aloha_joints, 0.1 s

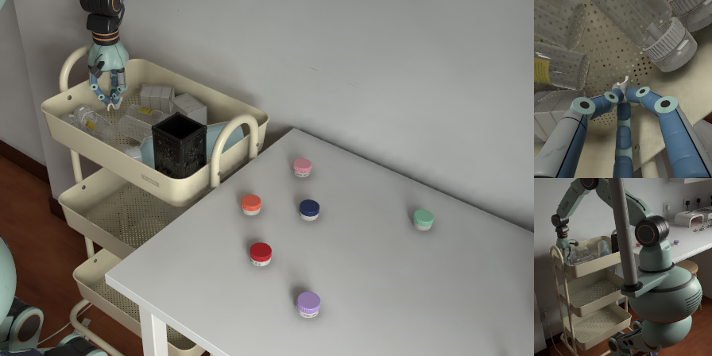R joints -13 41 86 -3 43 -70, 522 131 13, -1 0 -100, 7 100 0, 5, tips 0 -7 148, 10 7 148, -10 7 148. Torso joints 195. Base. Camera -433 -831 821, 69 37 -62, 52 -85 6
[-0.231, 0.715, 1.509, -0.060, 0.745, -1.224, 0.03, 0.000, -0.007, 0.148, 0.010, 0.007, 0.148, -0.010, 0.007, 0.148, 0.195, 0.000, 0.000, 0.000]

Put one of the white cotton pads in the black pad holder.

[-0.232, 0.700, 1.508, -0.059, 0.763, -1.225, 0.00, 0.000, 0.006, 0.142, -0.005, -0.003, 0.139, 0.005, -0.002, 0.139, 0.195, 0.000, 0.000, 0.000]
